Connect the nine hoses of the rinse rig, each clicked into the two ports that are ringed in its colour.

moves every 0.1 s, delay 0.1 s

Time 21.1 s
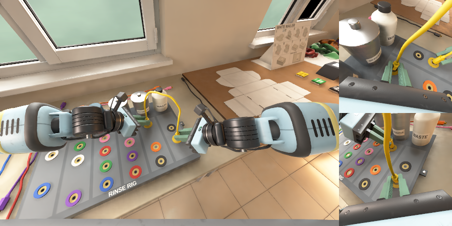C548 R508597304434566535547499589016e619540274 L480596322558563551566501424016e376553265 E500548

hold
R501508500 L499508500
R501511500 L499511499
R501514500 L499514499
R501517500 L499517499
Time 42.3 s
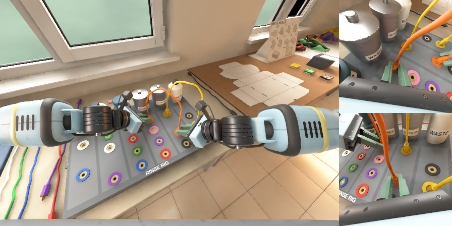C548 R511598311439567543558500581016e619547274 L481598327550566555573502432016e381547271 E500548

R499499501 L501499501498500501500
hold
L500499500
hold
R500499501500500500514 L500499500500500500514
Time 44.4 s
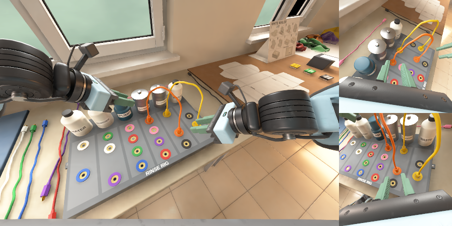C548 R523578303444574538556500583030e629530263 L471560316548573549571501429030e373526260 E500548

R504500504491492486500 L500498505489507512500
R508500505492492485526 L498500509489507513526
R513500508492493485500 L498500512489508513500
R516500511493493485500e486487509 L497500515489508513500
R520500514493492485500 L496500518490507514500
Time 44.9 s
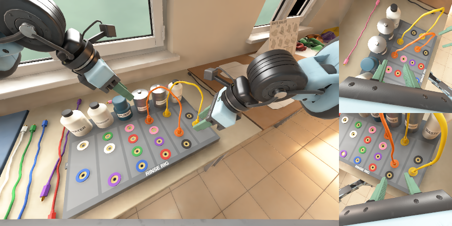C548 R526577305462590519544500590055e621522269 L470558320534590526560500420050e383518269 E500548

R523500517494492484500 L495500519491507514500
R525501520494493484500 L494501520492507514500
R527501522495493484500 L493502520492507514500
R529502525495492484500 L493504520492507515500
R530503527496492484500 L494505519493507515500
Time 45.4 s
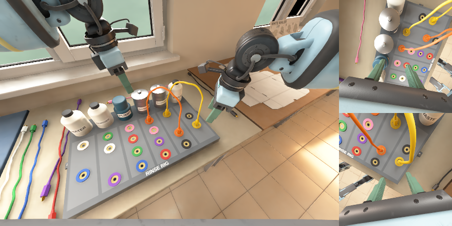C548 R539577315488599504531500595056e613518274 L467558330512599506548500412056e400514280 E500548

R530504530496493483500e480495511 L493507517493507515500
R529504531497493483500e478496512 L493509515493507515500
R526505529498493485500e479499512 L494510512494507514500
R523506526498494487500 L496509510496506512500
R518505521499496489500 L496509507497505510500
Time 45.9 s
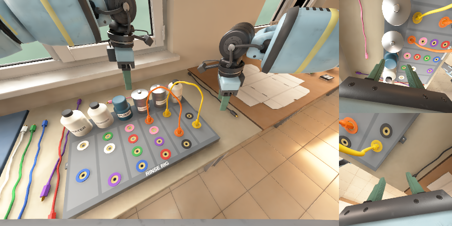C548 R554579331517598497517500599056e603516281 L464562339484598493536499407056e418514287 E500548

R513503517500496492500 L497508505498504508500
R509503512500497494500 L498505503499503506500
R505502507500498496500 L499503502499501504500
R502501503
L500501500
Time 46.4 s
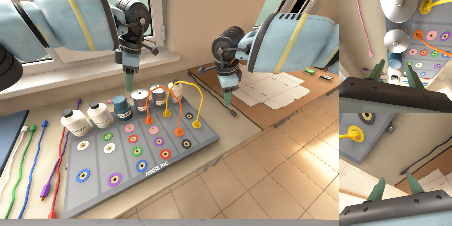C548 R561581339531595497510500599056e597517284 L463566341470595490530499404056e426515290 E500548

hold
R500500500
B501500501
B508497509
B520493523
B534488539
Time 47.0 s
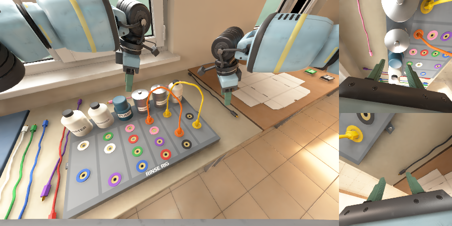C548 R561581339532595497510500599056e597518285 L463566342470595491530500405056e426516290 E500548

B545484552
B553482560
B556481564
B556482564
B551483559
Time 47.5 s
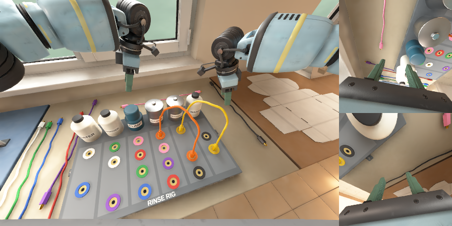C548 R561581339531595497510500599056e596517284 L463566341470595490530500405056e426515290 E500548

B542486550
B531490537
B517494521
hold
hold
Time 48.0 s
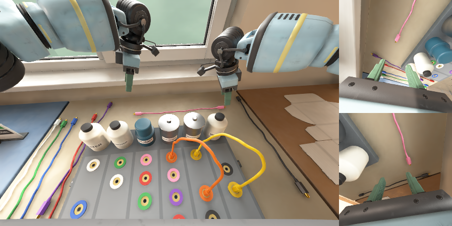C548 R561581339532595496510500599056e596517283 L463567341470595490530499405056e426515289 E500548

hold
hold
hold
hold
hold
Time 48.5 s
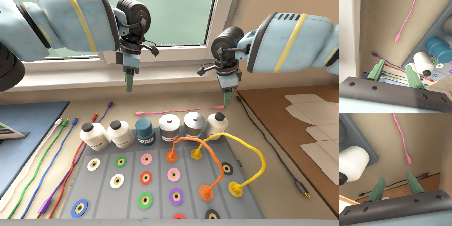C548 R561581339532595497510500599056e596517284 L463566341470595490530500405056e426515289 E500548

R503501504500499498500 L500502501499501502500
R506503509500498495500 L499505502499502504500e509498501
R510505514499497492500 L499510503498504507500e515497501
R513506518499496490500 L498512503497506510500
R514509522500494488500 L499517503497508513500
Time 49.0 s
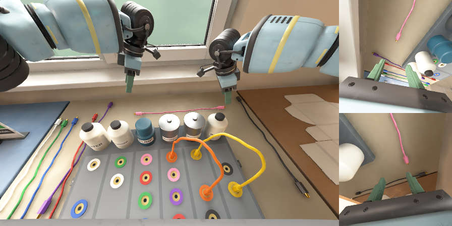C548 R564582342538592497507500600056e593518286 L462568342464593490527500404056e430515290 E500548

R514512523500493485500 L500521504497509514500
R512512520500493484500 L501524503498510515500
R509513515500493485500 L501527502498509515500
R506515509501494488500 L501531500499508513500
R503517504501496490500 L501533500500506510500
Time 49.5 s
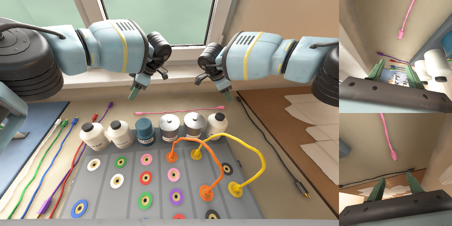C548 R570588353560580503495500600056e581524291 L462581344440580493510500401056e442522292 E500548

R502515501501498494500 L501530499500504506500
R500512499 L501525499
R501509499500499499500 L501517500
R500506500 L500511500
R500503500500500500500 L500505500
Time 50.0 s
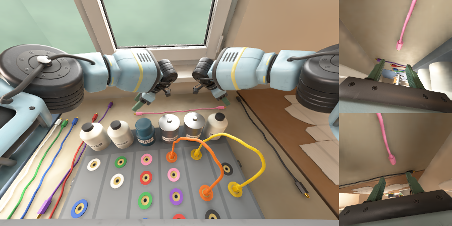C548 R571596354568573506491500600056e578528292 L463595343432573497504500400056e447531294 E500548

hold
L500500500
hold
R499501500500500500478 L500501500500500500477
R498505500500501500500 L502505500500499500500
R497511501500502500500 L504511500500497501500
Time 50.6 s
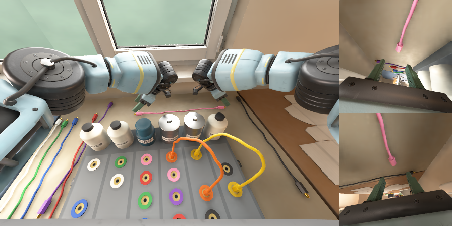C548 R571597354568573506491500600054e578529292 L463596343432574497504500400049e447531294 E500548

R496517501500502500500 L505517501500497501500
R496520501500502500500 L505521501500497500500
R497520501 L503521500
R498517501 L502518500500499500500
R499513500 L501514500
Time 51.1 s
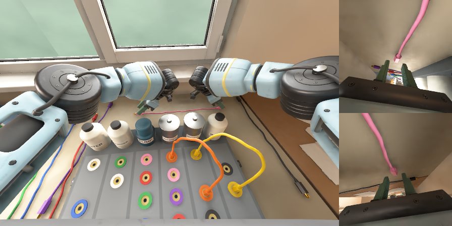C548 R569605354568573504494500600034e574535293 L465605343432573494509500400033e452539294 E500548

R500509500 L501510500
R500506500 L500506500500500500500
R500503500 L500503500
R500502500 L500503500
hold
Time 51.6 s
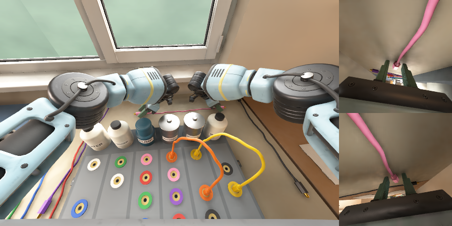C548 R569610354568573504494500600034e573538294 L465610343432573493510500400033e453543294 E500548

hold
R500502500500500501466 L500503500500500500467
hold
hold
hold
hold
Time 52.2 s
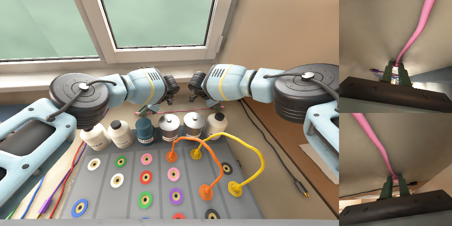C548 R569610354568573504494500600016e573538294 L466610343431572493510500401016e454543294 E500548

hold
R500495502 L499496502
R499487501 L499488502
R497475499 L501475500500500499500
R493467497500501501500 L503466498500500498500
R485459495500502506500 L503459497500499494500
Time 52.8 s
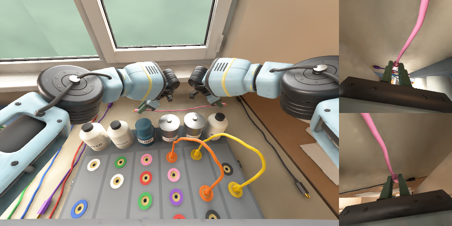C548 R568602354567574504494500600016e574535293 L466602343432573494510500400016e452539294 E500548

R478456492499503510500 L503457496500498490500
R474458489499505514500 L502459495502497486500e474465498
R473464486500508516500 L501464495502495484500
R471469485501510516500 L499469494502494484500
R470474483501511515500 L497474493502493485500
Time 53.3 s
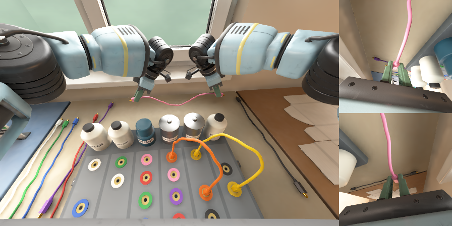C548 R555582349549587499504499600016e578522291 L467582341451587492515500401016e440523293 E500548

R469475483501511515500 L496475493503493485500
R468477481502511515500e506485494 L496476492503493485500
R467478481503512515500e507485493 L495479491504493486500
R466480481503512515500e508489494 L494481490504493486500
R466482481504511514500e510493495 L494482490504493486500
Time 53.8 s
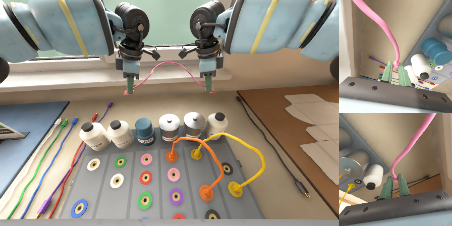C548 R538567339523597495526499597016e581513288 L464568337477597494528500404016e422514288 E500548

R466485481504511514500e510494495 L494485490504493486500
R466487482505511514500 L494487490505493486500e465496484
R466489483506511514500 L494489490506493486500e466497483
R467490483507512514500 L494491490506493486500
R468493483507512514500 L495493490506494486500
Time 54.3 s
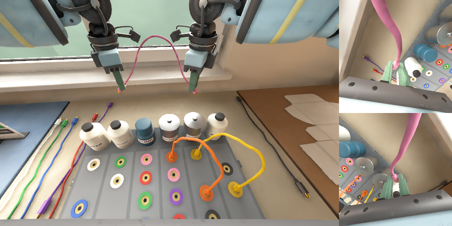C548 R520560329496600503546500589016e586509285 L461560331504600502541500409016e402511280 E500548

R468494485507511513500 L496494491506494487500
R469496486508511512500 L497496491507493487500
R471498486509511512500 L498499492507493487500
R473499487509511512500 L499500492507493487500
R475500489510512512500 L501500494508493488500
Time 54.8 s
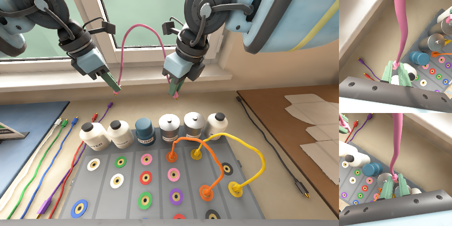C548 R503557320476595521564500577016e590507283 L459558327527595516552500415016e386516270 E500548

R476500491510512511500 L502501495508493488500
R478500493510511510500 L504501495509494488500
R481501495511511510500e495500502 L505502496509494488500
R485504496511510509500e494504504 L507503498508494490500
R489506498509509507500 L508506500507495491500
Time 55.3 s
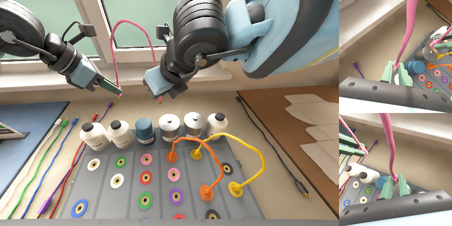C548 R491558316465582545579500562016e588504282 L461558324544583535563500422016e374522261 E500548

R492507500507508505500 L507507500506496493500
R494507500506506504500 L505507500505496494500
R496506500504504503500 L504506500504497496500
R498504500503503502500 L503504500
R499502500 L502502500501500499500
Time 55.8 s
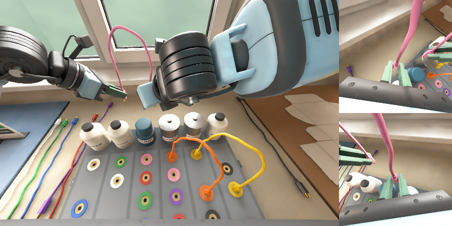C548 R488561316464573558585500552016e584506284 L464561324550574546568500427016e371526257 E500548

hold
hold
hold
B497502497
B489506490
B477511479
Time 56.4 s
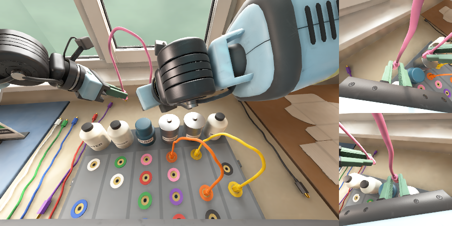C548 R487562316465573559586500552016e583506284 L464562324550573546568500426016e370526257 E500548

B465517469
L499498497 B456522460
B450526454
B446529450
B445529448
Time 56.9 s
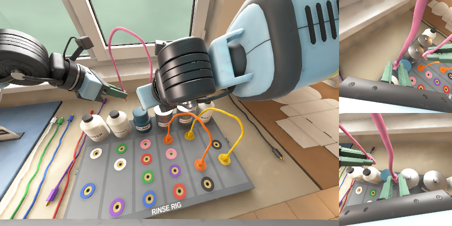C548 R487561316464573559586500552016e583506284 L464562324550573546568500426016e370527257 E500548

B447528450
B451526454
B458522461
B467517470
B478511480
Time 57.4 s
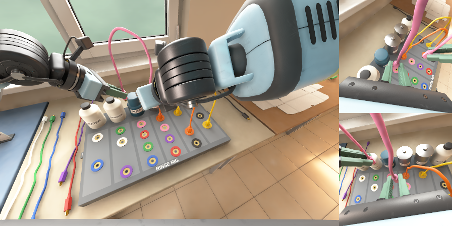C548 R487561316465573559586500552016e584506285 L464561324550573546568500427016e371527258 E500548

B491504490
hold
hold
hold
hold
